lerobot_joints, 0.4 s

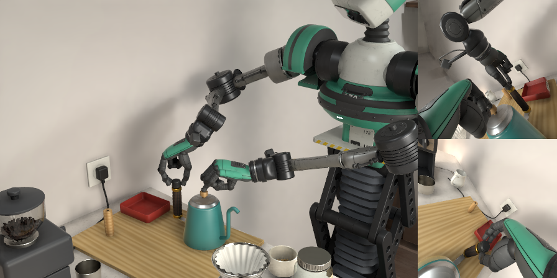R joints 39 59 -50 112 29 -99 97, 453 -332 163, -1 0 -100, 53 -85 -1, 27, tips 15 25 124, 23 68 125, 6 68 125, -10 41 66, -21 39 60. L joints 75 10 -112 94 -24 -42 110, 440 -219 172, 44 -48 -76, -51 56 -65, 0, tips 21 -44 80, 17 -51 125, 6 -44 75, -10 -40 66, -22 -39 60. Torso joints 459. Base. Camera 1292 697 811, -64 -68 -37, -72 69 -1
{"right_j1.pos": 38.7, "right_j2.pos": 58.9, "right_j3.pos": -49.8, "right_j4.pos": 112.2, "right_j5.pos": 29.3, "right_j6.pos": -99.5, "right_j7.pos": 97.3, "right_grip.pos": 29, "right_thumb_x.pos": 15.4, "right_thumb_y.pos": 25.5, "right_thumb_z.pos": 123.9, "right_index_x.pos": 23.4, "right_index_y.pos": 67.7, "right_index_z.pos": 125.2, "right_middle_x.pos": 6.5, "right_middle_y.pos": 68.2, "right_middle_z.pos": 124.8, "right_ring_x.pos": -9.6, "right_ring_y.pos": 40.6, "right_ring_z.pos": 65.6, "right_little_x.pos": -21.4, "right_little_y.pos": 39.1, "right_little_z.pos": 59.7, "left_j1.pos": 74.8, "left_j2.pos": 9.5, "left_j3.pos": -112.0, "left_j4.pos": 93.8, "left_j5.pos": -24.0, "left_j6.pos": -42.3, "left_j7.pos": 109.6, "left_grip.pos": 0, "left_thumb_x.pos": 20.9, "left_thumb_y.pos": -44.0, "left_thumb_z.pos": 80.3, "left_index_x.pos": 16.7, "left_index_y.pos": -50.8, "left_index_z.pos": 125.3, "left_middle_x.pos": 6.1, "left_middle_y.pos": -43.5, "left_middle_z.pos": 74.6, "left_ring_x.pos": -10.2, "left_ring_y.pos": -39.9, "left_ring_z.pos": 66.4, "left_little_x.pos": -22.4, "left_little_y.pos": -39.0, "left_little_z.pos": 59.7, "t1.pos": 459.1, "forward.pos": 0.0, "left.pos": 0.0, "turn_left.pos": 0.0}

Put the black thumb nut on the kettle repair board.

{"right_j1.pos": 38.3, "right_j2.pos": 59.1, "right_j3.pos": -49.8, "right_j4.pos": 112.4, "right_j5.pos": 28.9, "right_j6.pos": -98.8, "right_j7.pos": 97.8, "right_grip.pos": 18, "right_thumb_x.pos": 15.0, "right_thumb_y.pos": 31.3, "right_thumb_z.pos": 124.3, "right_index_x.pos": 23.5, "right_index_y.pos": 60.8, "right_index_z.pos": 125.1, "right_middle_x.pos": 6.5, "right_middle_y.pos": 64.0, "right_middle_z.pos": 124.8, "right_ring_x.pos": -9.6, "right_ring_y.pos": 40.6, "right_ring_z.pos": 64.9, "right_little_x.pos": -20.9, "right_little_y.pos": 39.2, "right_little_z.pos": 59.2, "left_j1.pos": 74.3, "left_j2.pos": 9.1, "left_j3.pos": -112.3, "left_j4.pos": 92.7, "left_j5.pos": -24.0, "left_j6.pos": -41.8, "left_j7.pos": 109.8, "left_grip.pos": 0, "left_thumb_x.pos": 21.2, "left_thumb_y.pos": -44.6, "left_thumb_z.pos": 79.8, "left_index_x.pos": 16.8, "left_index_y.pos": -50.5, "left_index_z.pos": 124.2, "left_middle_x.pos": 6.1, "left_middle_y.pos": -43.4, "left_middle_z.pos": 75.1, "left_ring_x.pos": -10.1, "left_ring_y.pos": -39.9, "left_ring_z.pos": 67.1, "left_little_x.pos": -22.5, "left_little_y.pos": -38.8, "left_little_z.pos": 59.2, "t1.pos": 458.9, "forward.pos": -0.1, "left.pos": 0.0, "turn_left.pos": 0.0}
